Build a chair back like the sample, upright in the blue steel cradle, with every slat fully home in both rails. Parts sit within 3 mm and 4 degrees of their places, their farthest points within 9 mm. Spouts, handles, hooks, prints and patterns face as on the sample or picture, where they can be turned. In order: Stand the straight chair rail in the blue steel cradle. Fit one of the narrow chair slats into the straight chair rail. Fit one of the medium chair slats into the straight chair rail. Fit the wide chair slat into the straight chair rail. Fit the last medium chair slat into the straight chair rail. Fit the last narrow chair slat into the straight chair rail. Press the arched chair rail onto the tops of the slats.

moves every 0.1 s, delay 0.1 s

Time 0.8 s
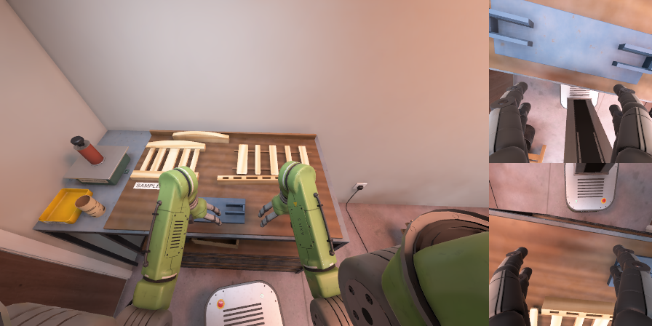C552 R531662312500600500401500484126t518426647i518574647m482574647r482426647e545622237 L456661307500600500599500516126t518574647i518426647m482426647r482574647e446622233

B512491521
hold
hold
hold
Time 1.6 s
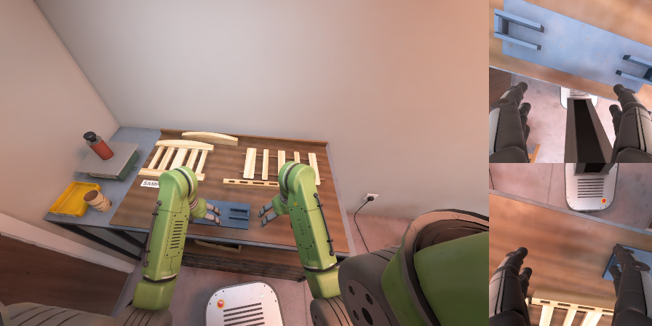C551 R532661312500600500401500484126t518426647i518574647m482574647r482426647e547622241 L457661308500600500599500516126t518574647i518426647m482426647r482574647e448622235

hold
hold
R499499498 L498499498
R499498502500498500500t500506500i500494500m500494500r500506500 L494499501500498500500
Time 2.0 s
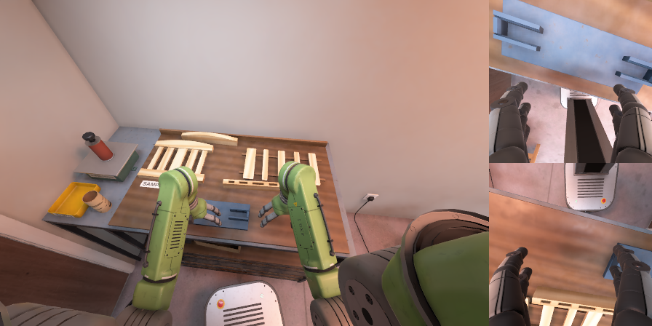C551 R532661312500600500401500484126t518426647i518574647m482574647r482426647e547622241 L457661308500600500599500516126t518574647i518426647m482426647r482574647e448622235

R498497506500495500500t500512500i500489500m500489500r500511500 L488500505500496500500
R495495512500492500500t500511500i500489500m500489500r500511500 L478500511500492500500
R493493517500488500500t500509499i500490499m500490499r500510499 L467500516500488500500
R491491521500485500500t500506500i500489500m500489500r500511500 L457501520500484500500
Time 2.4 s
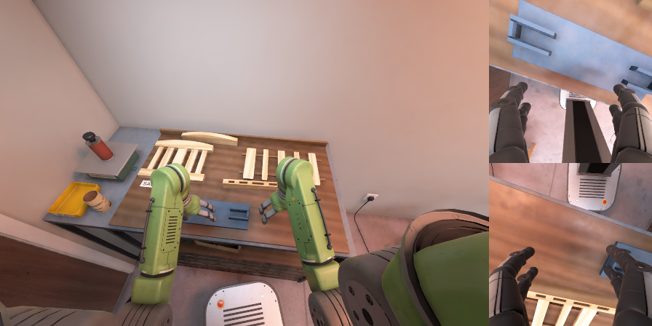C551 R530660316500600500403500475108t518438647i518562647m482562647r482438647e546621244 L449661311500600500597500524126t518574647i518426647m482426647r482574647e448622237

R489491522500483500500t500505500i500489500m500489500r500511500e494495525 L451501521500482501500
R489492523501483500500t500505500i500488500m500488500r500512500e494498525 L448500519501482501500e490496522
R490492524501483500500t500507500i500489500m500489500r500511500e494497525 L447499514501481501500
R490493523501482500500t500508500i500489500m500489500r500511500e493496525 L446498505501481501500
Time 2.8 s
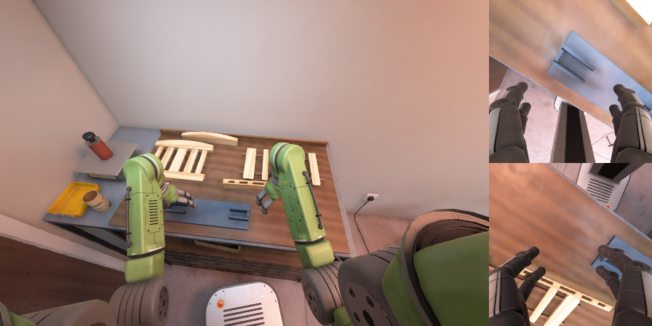C551 R526657326500600500412500452087t518445647i518548647m482548647r482452647e544619254 L428662319501600500587500549126t518574647i518426647m482426647r482574647e445621246

R490494522500482500500t500508500i500488500m500488500r500512500e493496524 L446499497500481501500
R491495522500482500500t500509500i500488500m500488500r500512500e493496525 L447498489500482501500
R491497523501482501500t500509500i500495500m500495500r500505500e494496523 L448497482500483501500
R491499522501482501500t500509500i500496500m500496500r500504500e494496522 L451497474500484501500
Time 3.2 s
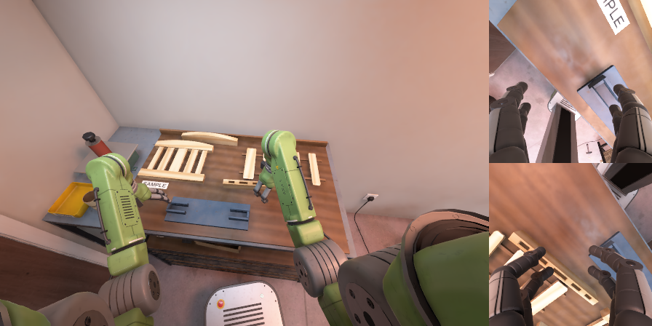C551 R522655336500600499429500430063t518456647i518535647m482535647r482465647e541616265 L405662317501600499571500571126t518574647i518426647m482426647r482574647e439620251

R492500521501482500500t500510500e494496521 L454496469500485501500
R492502520501483500500t500507499i500486497m500486497r500514497e494496519 L457496465500485501500e495500496
R492504520501483500500t500501500i500499500m500499500r500501500e494496518 L459496462500486501500
R492507518501482500500t500504499i500496499m500496499r500504499e495498516 L461496459500487501500e495501495
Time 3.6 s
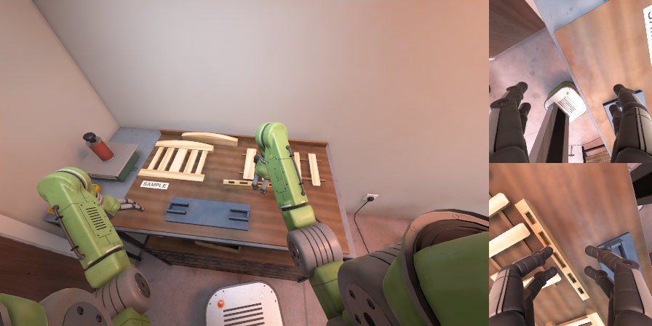C551 R518656346500600499449500414044t518467646i518527646m482527646r482473646e538615274 L385661304500600500553500585126t518574647i518426647m482426647r482574647e435620249

R493510517501482501500t500501500i500505501m500505501r500495501 L463495457500487501500
R494512514501482501500 L466495455499487500500
R495513512501483500500 L468495454499487500500
R496514509501484500500 L470495452499487501500
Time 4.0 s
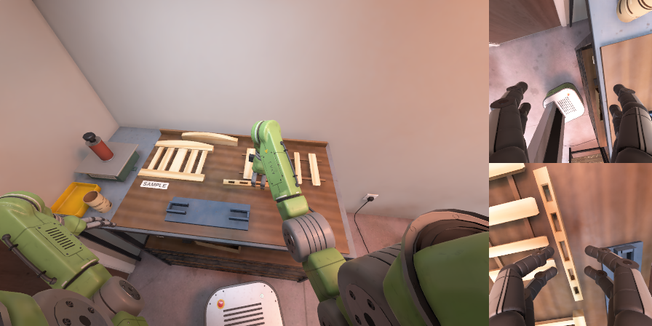C551 R515661353500600500474500403047t518468646i518531646m482531646r482469646e536614280 L370659285501600500535499594126t518574647i518426647m482426647r482574647e431619245

R498513507501486500500i500501500m500501500r500499500 L472494451499487501500
R500510503500491500500 L475494450499486501500
R500506501500495500500 L476493450500485501500
R501502500501497500500 L479493448499485500500
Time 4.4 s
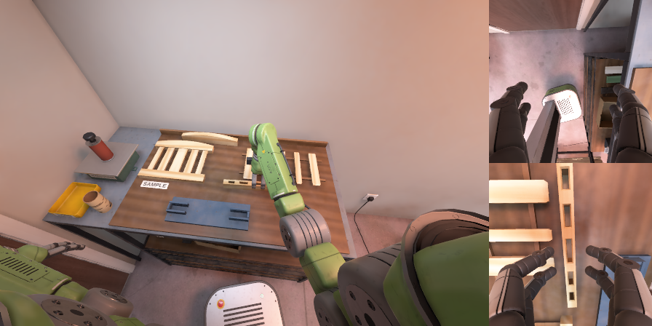C551 R514666356501600499492499400048t518468646i518532646m482532646r482468646e535616283 L358657264500600500515500599126t518574647i518426647m482426647r482574647e428618240

R501500499 L481493447499485500500
L483493446499484501500
L486492446499483501500
L488492446499482500500
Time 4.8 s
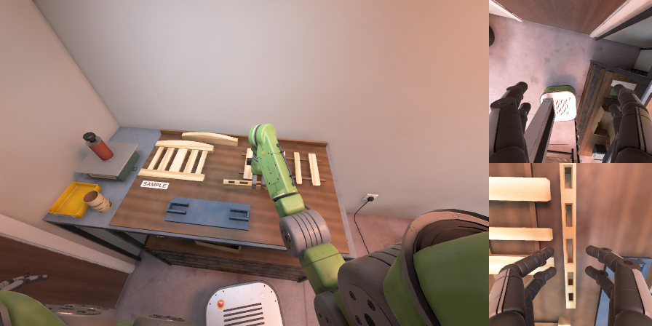C551 R514666356501600500494500400048t518468646i518532646m482532646r482468646e535616283 L349654242500600500491500600126t518574647i518426647m482426647r482574647e423615235

L489492446499482500500
L490491445499482501500
L490491446499482501500
L490492451499484500500
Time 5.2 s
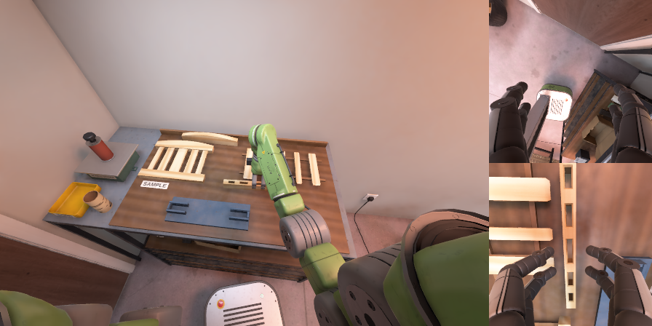C551 R514666356501600500493500400048t518468646i518532646m482532646r482468646e535616283 L344651218500600500465500593126t518574647i518426647m482426647r482574647e418613229

L490494459499486500500
L492495471500491501500
L495496482500495501500
L498497492
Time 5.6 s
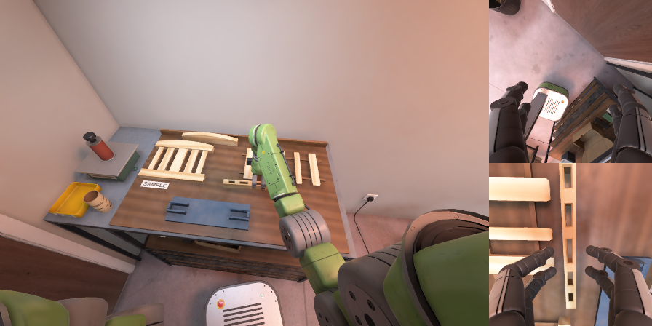C551 R514666356501600500493500400048t518468646i518532646m482532646r482468646e536616284 L340649203500600500449500586126t518574647i518426647m482426647r482574647e411610223

L501499498499499500500
hold
hold
hold
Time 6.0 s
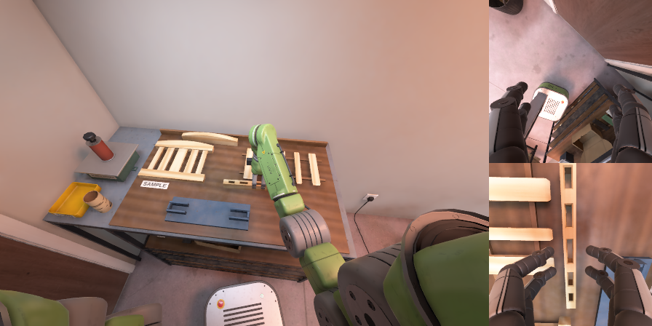C551 R514666356501600500493500400048t518468646i518532646m482532646r482468646e535616283 L340649202500600500447501585126t518574647i518426647m482426647r482574647e410610222

hold
L501498498
R502499498 Le503494500
L502499499
hold
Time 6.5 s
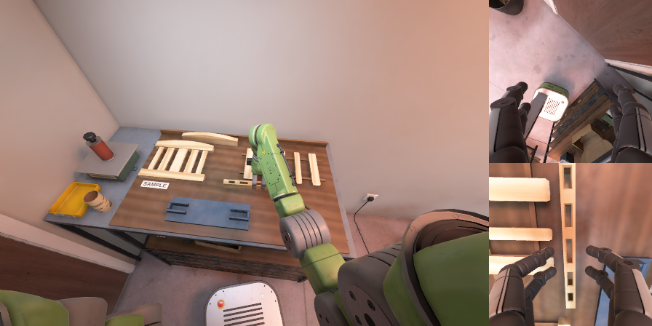C551 R514666356501600500493500400048t518468646i518532646m482532646r482468646e536616283 L340649202500600499447501585126t518574647i518426647m482426647r482574647e410609222

hold
hold
R502509501500501501500t500504500i500495500m500495500r500505500
R503519501
R503522501t500504500i500495500m500495500r500505500
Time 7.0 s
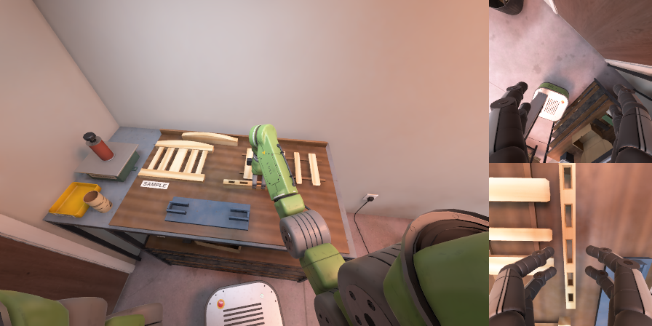C551 R514668356500600500493500400046t518469646i518531646m482531646r482469646e536617283 L340649202500600499447501585126t518574647i518426647m482426647r482574647e411609222

R502519500t500504500i500495500m500495500r500505500
R501512500t500504500i500495500m500495500r500505500
R501506499t500504500i500495500m500495500r500505500
R501502499t500504500i500495500m500495500r500505500
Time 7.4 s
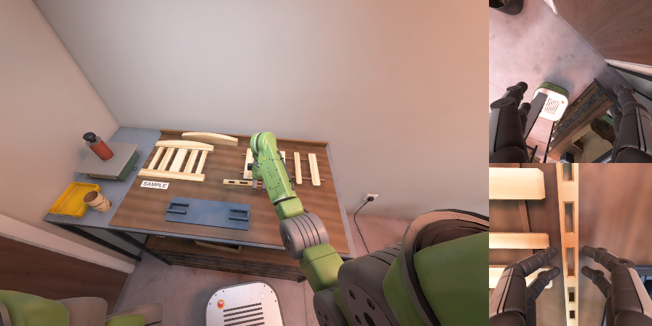C551 R514676357500600500493500400034t518474646i518524646m482524646r482476646e536620283 L340649202500600499447501585126t518574647i518426647m482426647r482574647e411609222

Rt500504500i500495500m500495500r500505500
Rt500504500i500495500m500495500r500505500
R501499499t500504500i500495500m500495500r500505500
R498494498t500504500i500499500m500501500r500499500
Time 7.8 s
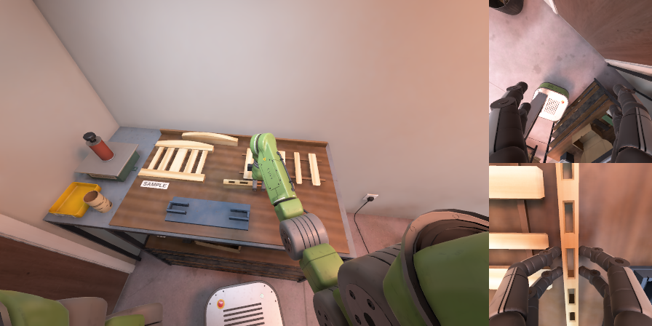C551 R515676357500600500493500400024t518479646i518519647m482519647r482481647e536621283 L340649202500600499447501585126t518574647i518426647m482426647r482574647e411609222

R494489496t500499500m500499499r500501499
R487482491t500511495i500481492m500481492r500519492
R478476485500501500500t500523489i500464481m500465482r500536482
R469475480t500530484i500459472m500459473r500542473
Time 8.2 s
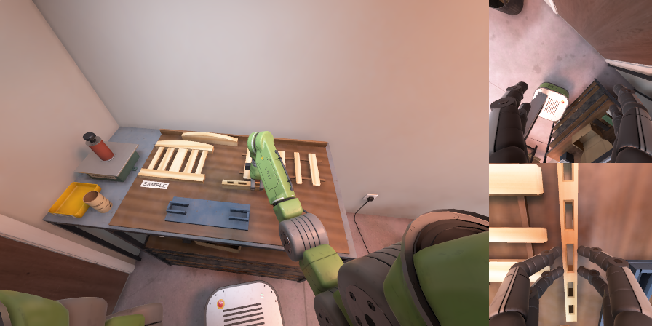C551 R511672355500600500493500400016t518483645i518515646m482515645r482485645e535619282 L340649202500600499447501585126t518574647i518426647m482426647r482574647e410609222

R462475477t500523488i500471480m500468478r500532478
R467482479t500495505i500508507m500505506r500495506
R483491489t500496504
Rt500498503i500505505m500503504r500498504
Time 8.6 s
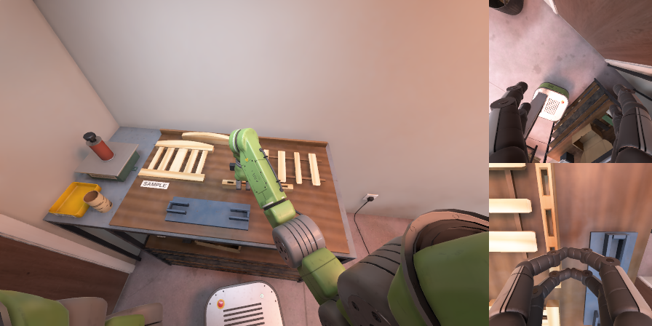C551 R497662347500600501492501400000t518491644i518502641m482505643r482495643e531616279 L340649202500600499447501585126t518574647i518426647m482426647r482574647e411609222

Rt500503501i500499502m500497501r500503501
R502500500t500500501i500502501m500501500r500499500
R504499501t500493500i500510500m500509500r500490500
R508499503t500487500i500516500m500515500r500484500
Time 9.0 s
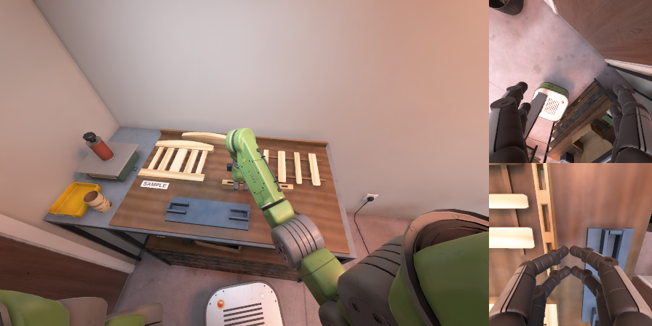C551 R496662346500600500492500400000t518490647i518507647m482508647r482493647e530616279 L340648202500600499447501585126t518574647i518426647m482426647r482574647e411609222

R517501508t500483500i500519500m500519500r500481500
R526505513t500485500i500517500m500517500r500483500
R531507516
R532508517
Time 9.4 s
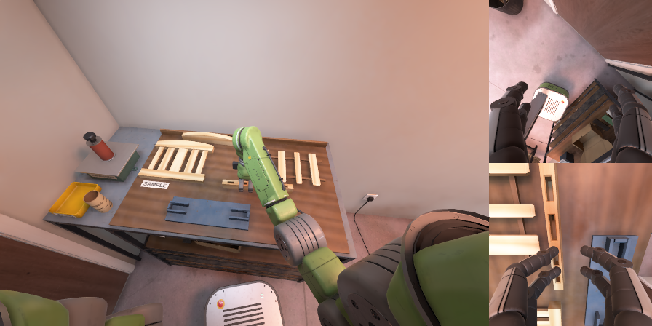C551 R502663350500600500492500400037t518472647i518526647m482526647r482474647e533616280 L340649202500600500447501585126t518574647i518426647m482426647r482574647e411609222

R526507514
R517505509501500499500i500501500
R508503503
R503501500
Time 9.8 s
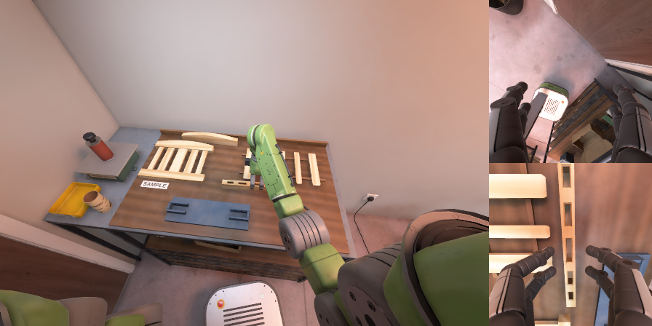C551 R512666356500600500492500400047t518468647i518531647m482532647r482468647e535617283 L340648202500600499447501585126t518574647i518426647m482426647r482574647e410609222

hold
hold
hold
hold
R501509499500500501500t500504500i500496500m500496500r500504500
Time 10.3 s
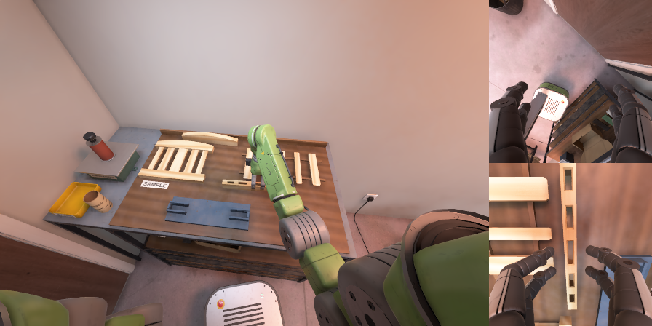C551 R513666356501600501492501400047t518468647i518531647m482532647r482468647e535617283 L340649202500600499447501585126t518574647i518426647m482426647r482574647e411609222

R501518499t500505500i500495500m500495500r500506500
R501522499t500505500i500495500m500495500
R501519500t500505500i500495500m500495500r500506500
R501512499t500505500i500495500m500495500r500506500
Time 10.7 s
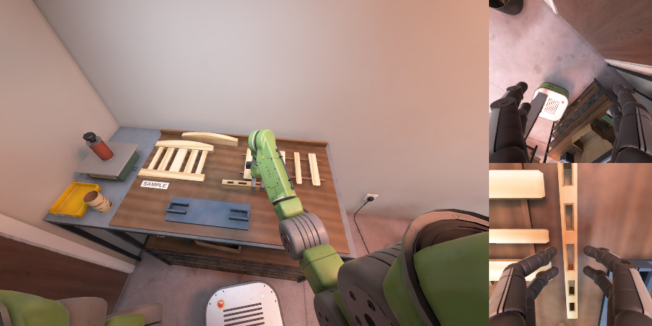C551 R513673356500600500492500400038t518473647i518527647m482528647r482473647e536620283 L340649202500600499447501585126t518574647i518426647m482426647r482574647e411609222

R501506499t500505500i500495500m500495500r500506500
Rt500505500i500495500m500495500r500506500
Rt500505500i500495500m500495500r500506500
Rt500505500i500495500m500495500r500506500
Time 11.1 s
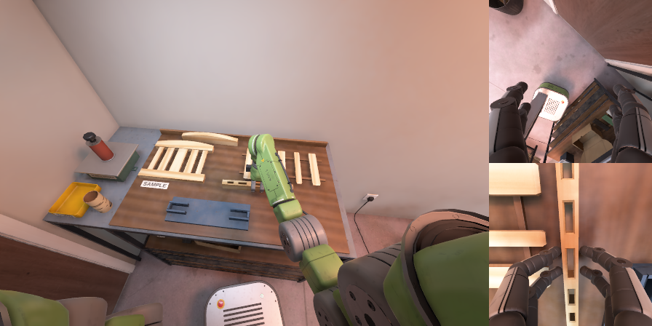C551 R513677356500600501492501400026t518479647i518522647m482522647r482479647e536622282 L340649202500600499447501585126t518574647i518426647m482426647r482574647e411609222

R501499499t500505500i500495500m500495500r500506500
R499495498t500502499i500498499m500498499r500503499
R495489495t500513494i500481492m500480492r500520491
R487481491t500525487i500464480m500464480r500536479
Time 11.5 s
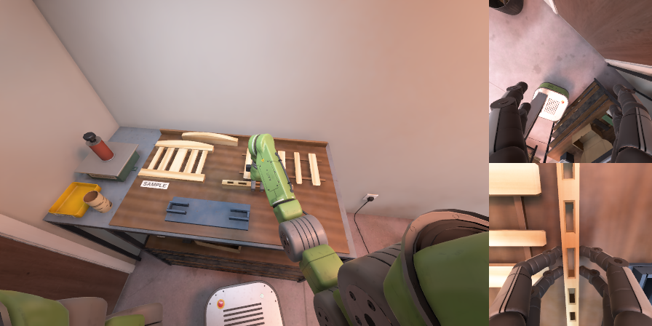C551 R513676356500600501492501400021t518482647i518519647m482520647r482482648e536622282 L340649202500600499447501585126t518574647i518426647m482426647r482574647e411609222

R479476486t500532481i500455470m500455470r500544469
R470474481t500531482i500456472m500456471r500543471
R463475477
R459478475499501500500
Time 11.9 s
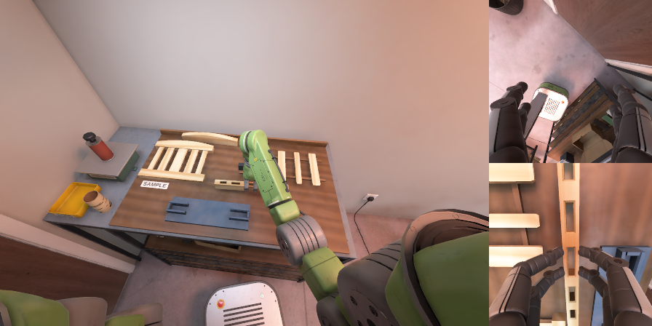C551 R504667350500600501492501400017t518485646i518518646m482518646r482485646e533619280 L340649202500600499447501585126t518574647i518426647m482426647r482574647e410609222

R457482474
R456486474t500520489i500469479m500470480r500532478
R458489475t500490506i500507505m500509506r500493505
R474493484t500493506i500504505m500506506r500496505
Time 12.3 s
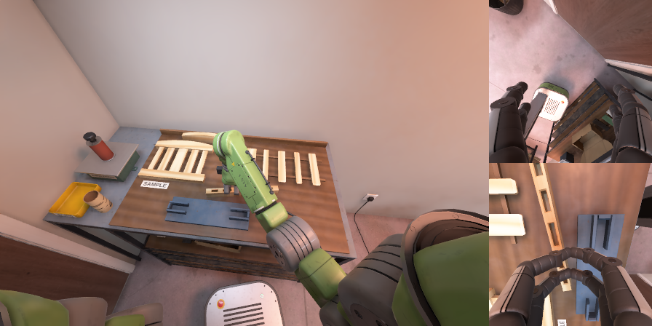C551 R485659340501600501491501400000t518496641i518505641m482505641r482495641e527616277 L340649202500600499447501585126t518574647i518426647m482426647r482574647e411609222

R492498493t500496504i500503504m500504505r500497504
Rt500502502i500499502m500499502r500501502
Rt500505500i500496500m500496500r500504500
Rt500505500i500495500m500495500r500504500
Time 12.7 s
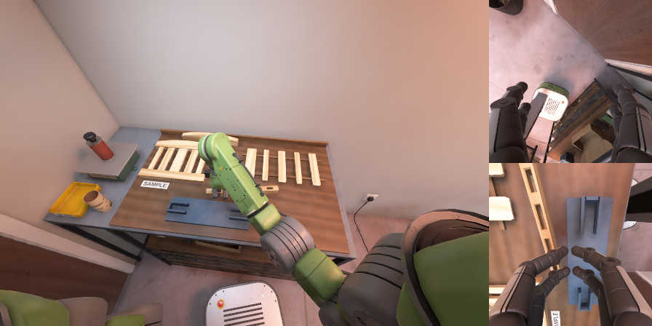C551 R478657335500600500491500400002t518490647i518509647m482510647r482492647e524615277 L340649202500600499447501585126t518574647i518426647m482426647r482574647e411609222

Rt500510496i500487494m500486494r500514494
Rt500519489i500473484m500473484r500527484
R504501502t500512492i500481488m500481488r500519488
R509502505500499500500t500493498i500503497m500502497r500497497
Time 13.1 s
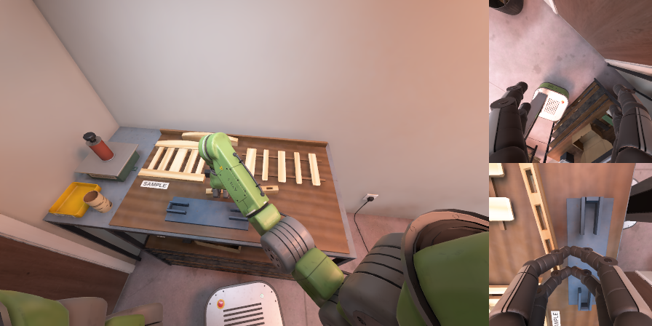C551 R478657335500600500491500400000t518495646i518505646m482506646r482495646e524615277 L340649202500600499447501585126t518574647i518426647m482426647r482574647e411609222

R519506512500497500500t500476501i500523501m500523501r500476501
R528511519500494500500t500474501i500529502m500527501r500472501
R532515522500492500500i500524502m500523502
R532515522501492500500t500492500i500511500
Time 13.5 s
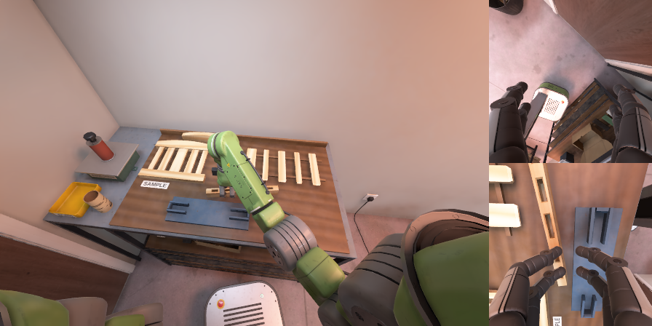C551 R485660341500600500496500400030t518475646i518521646m482522646r482478646e527616278 L340649202500600500447501585126t518574647i518426647m482426647r482574647e411609222

R526513518501494500500m500504500r500496500
R517508511501496500500i500501500m500501500
R509504505t500501500i500499500m500499500r500501500
R504501501i500499500m500499500
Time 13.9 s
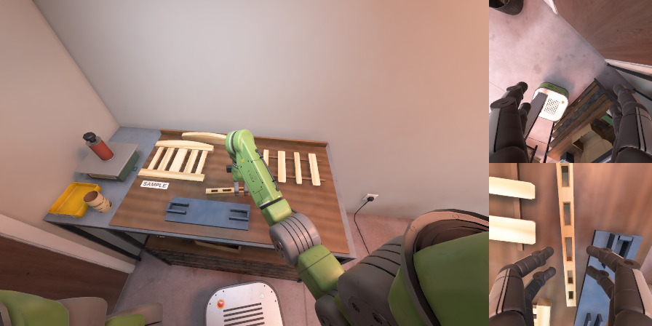C551 R495666348500600500505500400049t518467646i518532646m482533647r482467646e530618281 L340649202500600499447501585126t518574647i518426647m482426647r482574647e411609222

hold
hold
R501509499t500501500i500499500m500499500
R501519499501500501500t500505500i500495500m500495500r500505500
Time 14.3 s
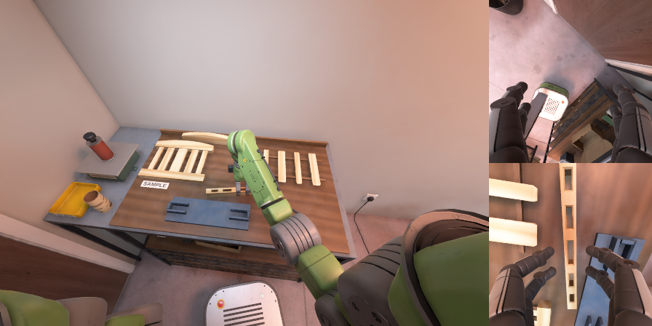C551 R496666349500600501505501400048t518468646i518532646m482532647r482468646e530618281 L340649202500600499447501585126t518574647i518426647m482426647r482574647e411609222

R501522499
R501519499t500505500i500495500m500495500
R501512499t500505500i500495500m500495500r500504500
R501506500t500505500i500495500m500495500r500504500
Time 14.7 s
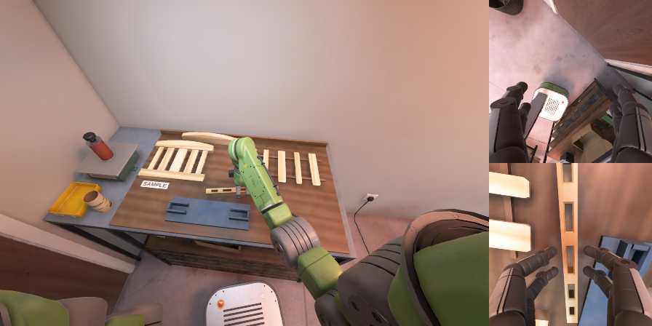C551 R496675349499600501505501400038t518473646i518527646m482528647r482472646e531622280 L340649202500600499447501585126t518574647i518426647m482426647r482574647e411609222

Rt500505500i500495500m500495500r500504500
R501500499t500505500i500495500m500495500r500504500
Rt500505500i500495500m500495500r500504500
R501499499t500505500i500495500m500495500r500504500
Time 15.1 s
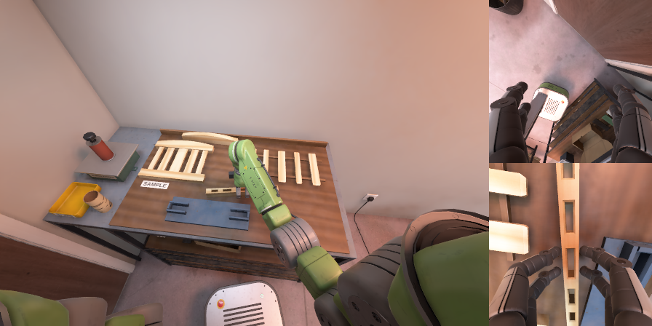C551 R496677349499600502505502400026t518479646i518521646m482522647r482477646e531623280 L340649202500600499447501585126t518574647i518426647m482426647r482574647e411609222

R499495498t500502500i500495500m500495500r500504500
R496489496500501500500t500499500i500501500m500499500r500504500
R490481492500502500500i500501500m500501500r500501501
R484474488500504500500t500514495i500481493m500482493r500517494
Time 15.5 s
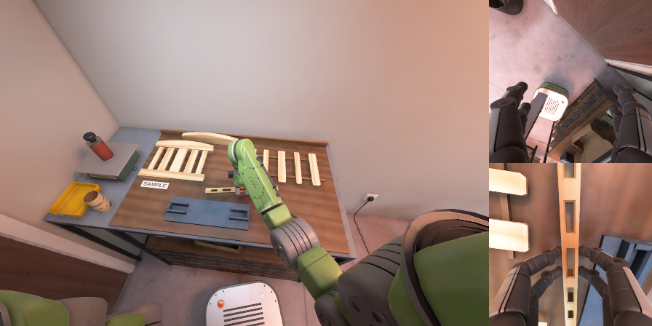C551 R495675348499600502505502400022t518481647i518519647m482518647r482480647e530622279 L340649202500600499447501585126t518574647i518426647m482426647r482574647e411609222

R477472482499504500500t500526488i500464482m500465482r500533483
R471473478499504500500t500532482i500457471m500457471r500541472
R468478477499504500500t500493504i500508505m500508505r500493505
R479487485499503500500t500496504i500505505m500505505r500496505
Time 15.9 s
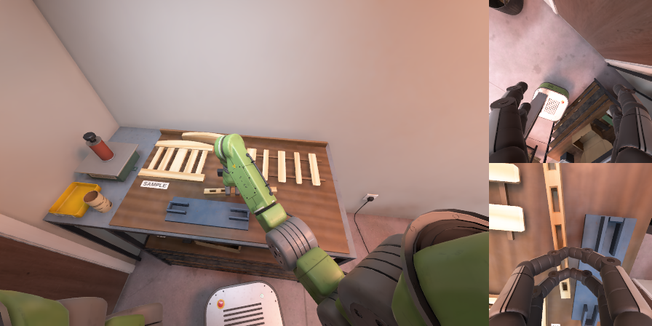C551 R485663342500600501499501400000t518493642i518503641m482504641r482494642e527618278 L340649202500600499447501585126t518574647i518426647m482426647r482574647e411609222

R493496495i500505505
Rt500502501i500500502m500499502r500502501
Rt500504501i500497501m500497501r500504501
Rt500504500i500496500m500496500r500505500
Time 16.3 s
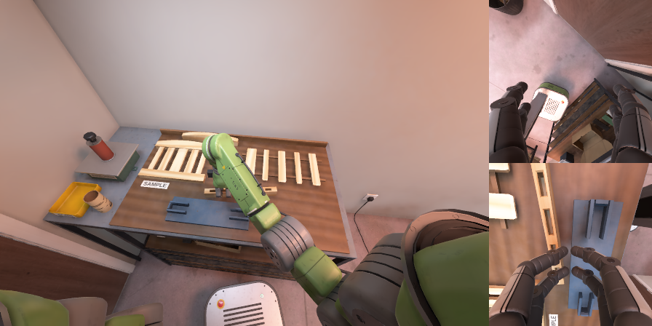C551 R480660338500600500496500400002t518490646i518508646m482509646r482490646e525617278 L340649202500600499447501585126t518574647i518426647m482426647r482574647e411609222

Rt500505500m500496500r500504500
R502499500t500503498i500495497m500495497r500505497
R505500502t500494499i500504499m500504499r500496499
R511503505500499500500t500482500i500517500m500517500r500483500
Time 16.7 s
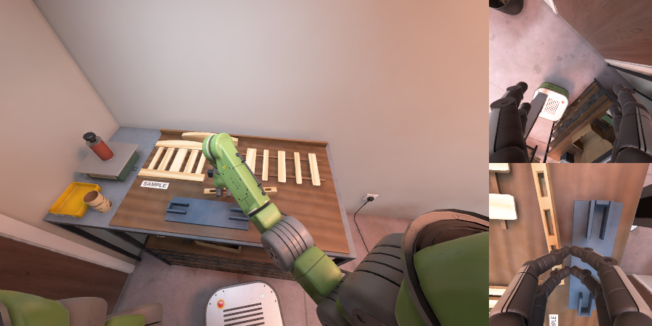C551 R480660338500600500496500400000t518493647i518506647m482506647r482493647e524617278 L340649202500600499447501585126t518574647i518426647m482426647r482574647e411609222

R519506510500497500500t500478500i500524500m500524500r500477500
R525509515500496500500t500483500i500520500r500480500
R527511517501496500500i500512500
R524511515501497499500
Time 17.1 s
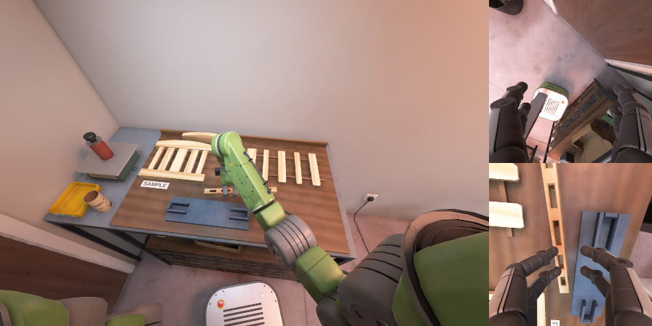C551 R487663343500600500500500400038t518472647i518526646m482526647r482474647e527617279 L340649202500600499447501585126t518574647i518426647m482426647r482574647e411609222

R517508511
R510505506500499500500
R505502502
R502500500
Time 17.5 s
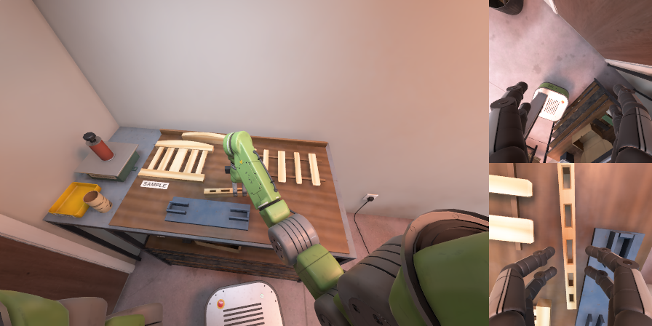C551 R494667348500600500503500400045t518469646i518531647m482531646r482469646e529619281 L340649202500600499447501585126t518574647i518426647m482426647r482574647e411609222

hold
hold
R501509499t500504500i500496500m500496500r500504500
R501519499t500505500i500495500m500495500r500505500
R501522499i500495500
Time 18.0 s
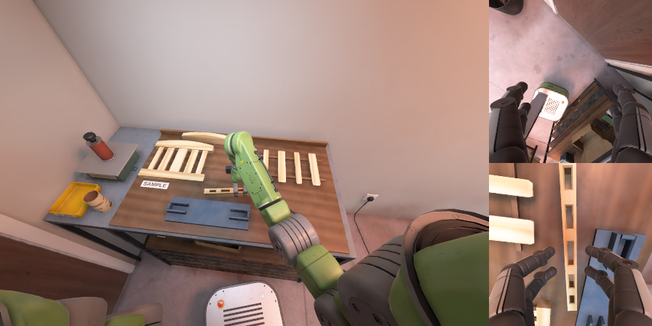C551 R494668348500600501503501400044t518470646i518530647m482530646r482469646e529620281 L340649202500600499447501585126t518574647i518426647m482426647r482574647e411609222

R501519500501500500500t500505500i500495500m500495500r500505500
R501513500t500505500i500495500m500496500r500504500
R501506499i500495500m500496500r500505500
R501501499t500504500i500495500m500496500r500504500
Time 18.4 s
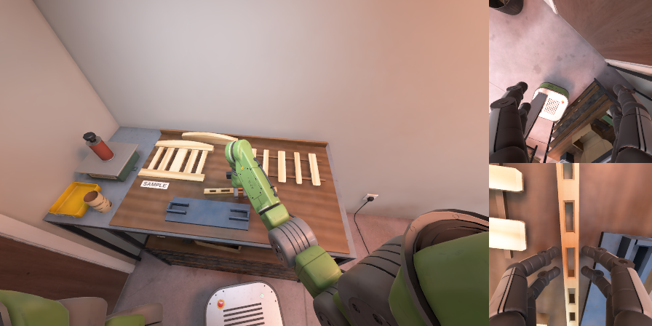C551 R494677348501600501503501400031t518477646i518524646m482524646r482476646e529623280 L340649202500600499447501585126t518574647i518426647m482426647r482574647e411609222

Rt500504500i500495500m500496500r500504500
Rt500504500i500495500m500496500r500504500
Rt500504500i500495500m500496500r500504500
Rt500499500i500500499m500496500r500504500
